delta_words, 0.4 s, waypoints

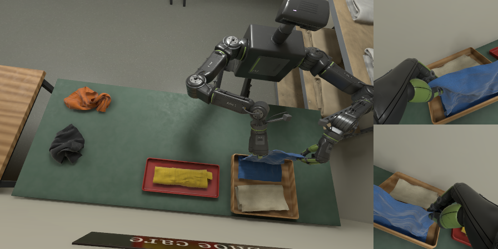R 401 780 150, 32 94 -15, -11 -12 -99, 0, tips 16 43 124, 25 50 126, 6 45 124, -10 43 56, -22 42 51. L 602 795 132, -37 93 -9, 10 14 98, 0, tips 17 -42 125, 25 -52 126, 6 -46 125, -10 -43 56, -22 -42 51. Base. Camera 1005, 8 94 33, 100 -8 0

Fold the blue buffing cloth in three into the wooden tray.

R left 4 down 23 near 37 tipnear 1t504538477i493480490m498484489r500500500l501500500 L left 4 down 21 near 37 tipnear 1t504459476i493521490m497518487r500500500l501501501 B500500500
